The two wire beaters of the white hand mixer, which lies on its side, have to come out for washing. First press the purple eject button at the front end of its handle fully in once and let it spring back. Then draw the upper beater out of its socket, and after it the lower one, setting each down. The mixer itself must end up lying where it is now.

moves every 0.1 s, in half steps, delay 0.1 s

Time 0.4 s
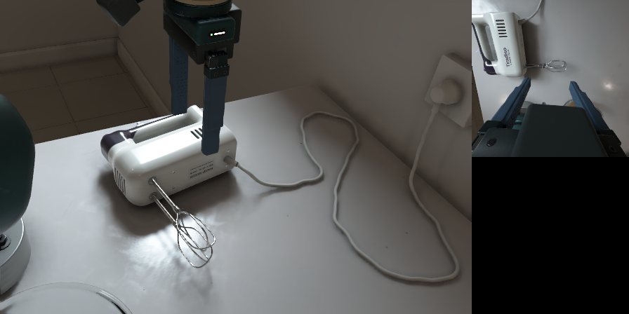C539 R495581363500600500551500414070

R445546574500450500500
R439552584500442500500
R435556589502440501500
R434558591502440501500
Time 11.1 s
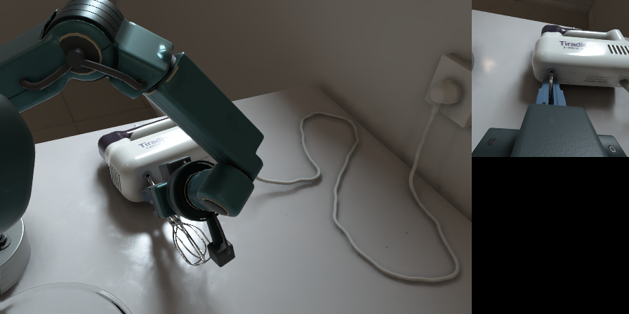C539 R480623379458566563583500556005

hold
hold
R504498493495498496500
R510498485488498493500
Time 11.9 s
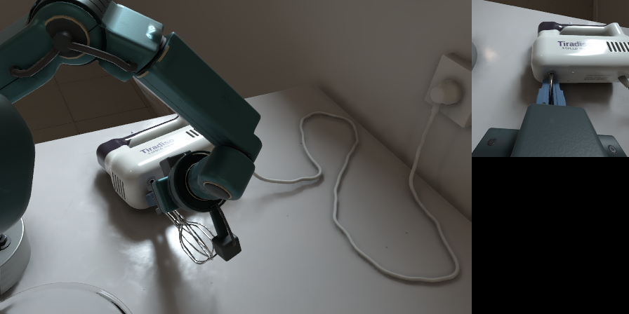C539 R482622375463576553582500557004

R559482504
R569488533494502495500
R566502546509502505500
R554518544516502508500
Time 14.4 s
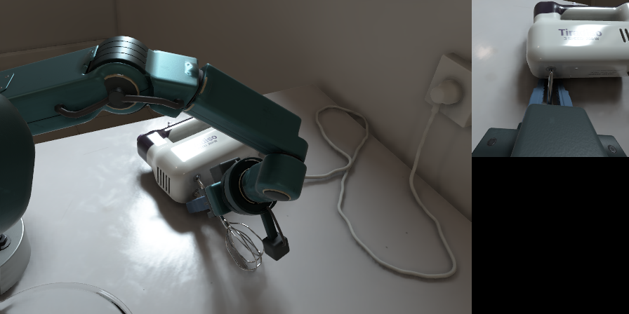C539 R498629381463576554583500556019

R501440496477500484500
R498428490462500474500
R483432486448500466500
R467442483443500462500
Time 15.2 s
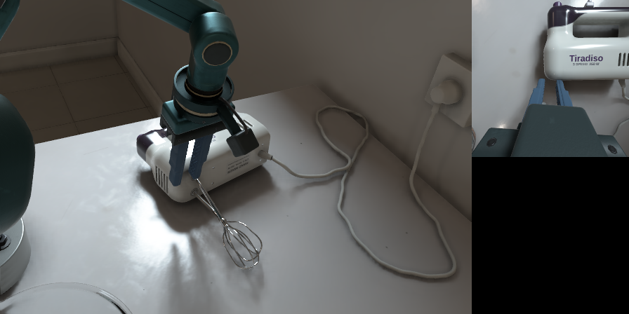C539 R490614378490599514583500556019

R458502489477500487500
R478502495488500493500
hold
hold
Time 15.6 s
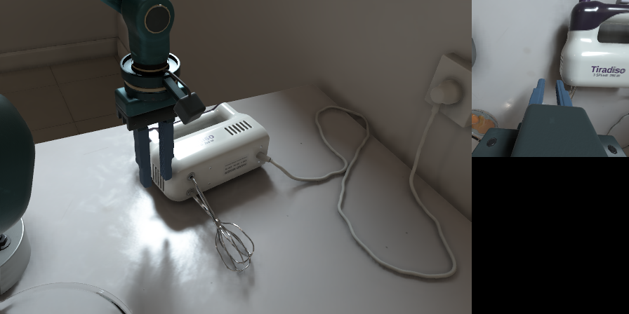C539 R482614376502600497583500556019

hold
hold
R499514502491502495500
R497528503482506490500
R498542506477508487500
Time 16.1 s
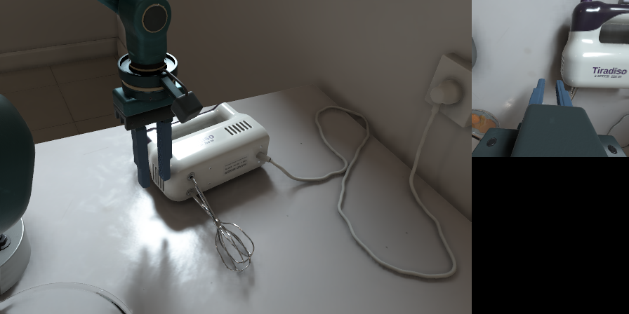C539 R482614376503600496583500556019

R499548504479506485500
R500548503486504489500
R500544500
R497532503
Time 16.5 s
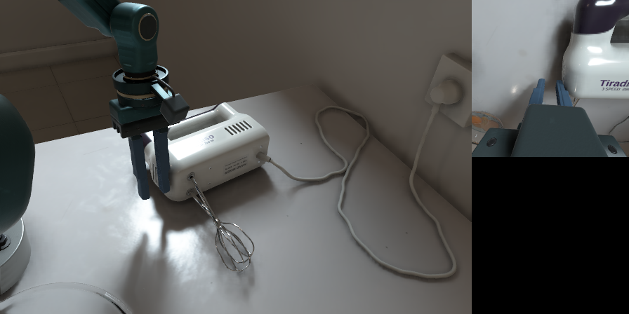C539 R482622377511598483585500553019

R496522507500500500500
R496514507
hold
hold
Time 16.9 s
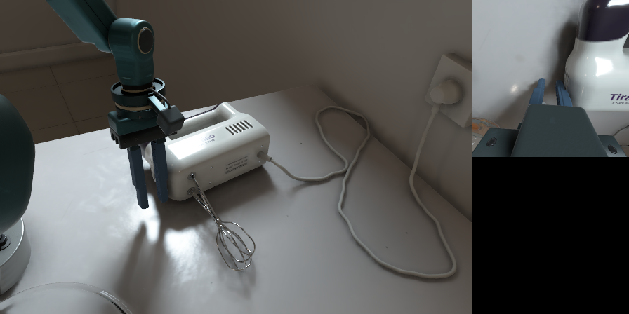C539 R481626377511598482585500553019

hold
R500500500500500500481
hold
hold
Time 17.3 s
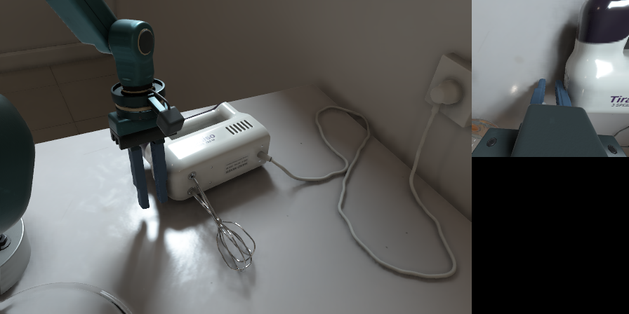C539 R481626378511598482585500553001

hold
hold
R503500497494500498500
R504500495488500493500
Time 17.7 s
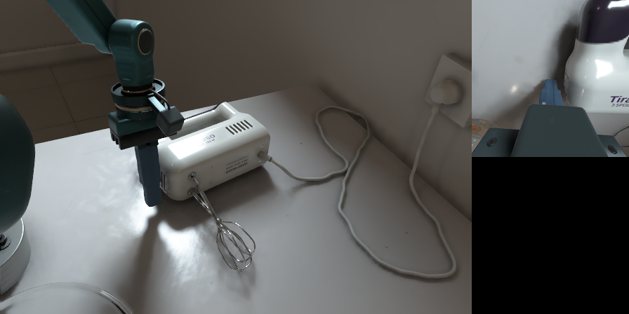C539 R481627378511598482585500553000

R505500491480500489500
R507498488476500485500
R509498486473500483500
R510496485471500482500
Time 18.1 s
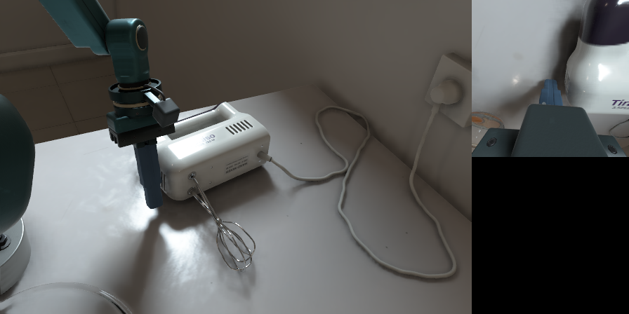C539 R482626376517594471585500553000

R510496485470500480500
R510494485470500480500
R511492486470500480500
R510492488473500483500
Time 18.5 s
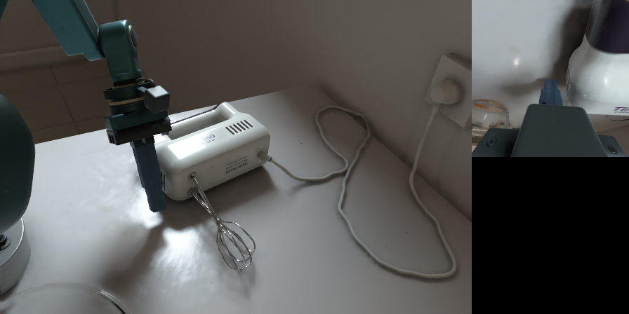C539 R484626373528585455585500552000

R508494491482500488500
hold
hold
hold
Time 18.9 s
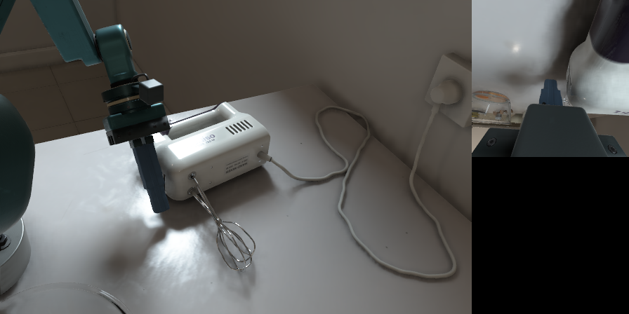C539 R485625372533578447585499552000

hold
R504494495509500508510
R508486491521500515508
R517476485538500523500
R524470483550502530505
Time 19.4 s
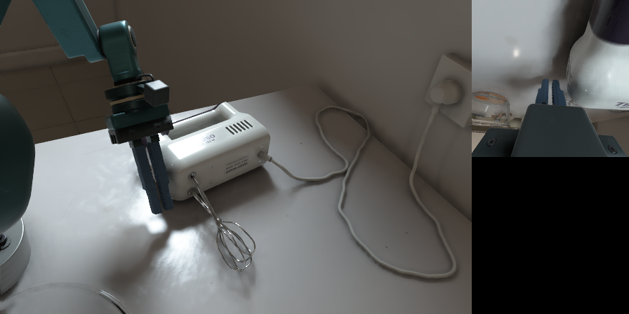C539 R486623371529583452585500552006

R534468487557502534500
R542468493559502535506
R550472502562500535500
R556478510562500535503
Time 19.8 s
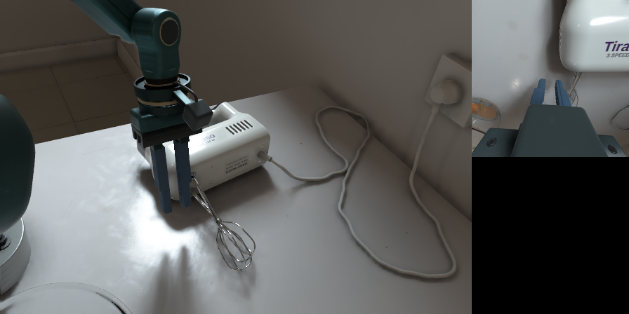C539 R491618369510598482586501551017

R555484514557498531500
R547488515547498525500
R532492511531498515500
hold
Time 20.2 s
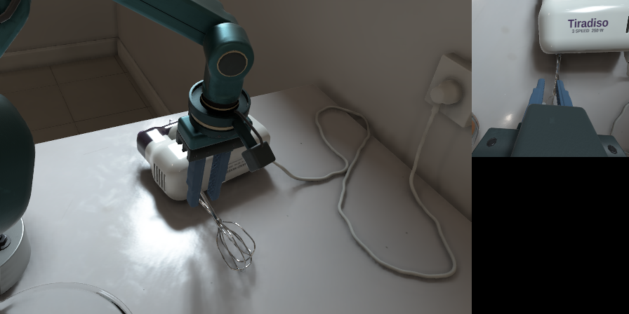C539 R500615371491599514586501551020

hold
hold
hold
R500512503
R498524506498504499500
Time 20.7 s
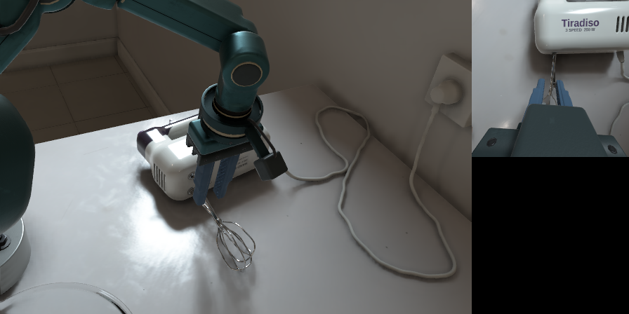C539 R501615371490598518586500551020

R496534507
R495534506498504499500
R496530505
R497524503
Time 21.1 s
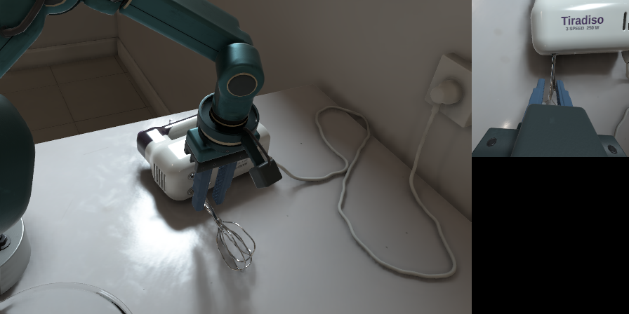C539 R501620372490598517587500549020

R500516503
hold
hold
hold
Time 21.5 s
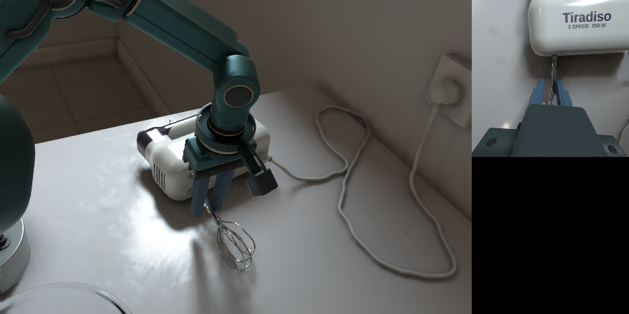C539 R500623373491598517587500549020

R500500500500500500493
hold
hold
R500500500500500500495
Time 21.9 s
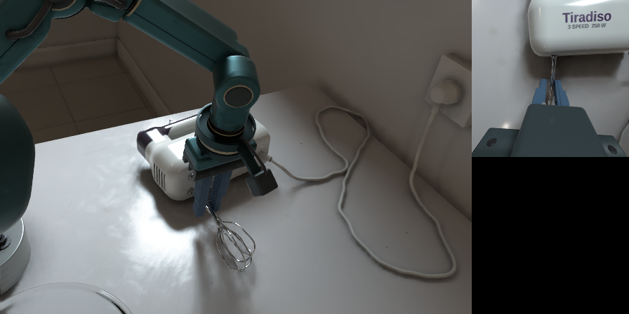C539 R500623373491598517587500549013

hold
R500500500500500500497
hold
hold
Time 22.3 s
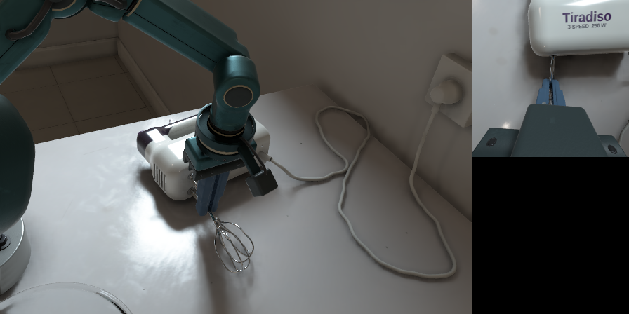C539 R500623373491598517587500549004

R500498500498500499500
R501498498494500498500
R502494494489500494504
R507490488482500490500
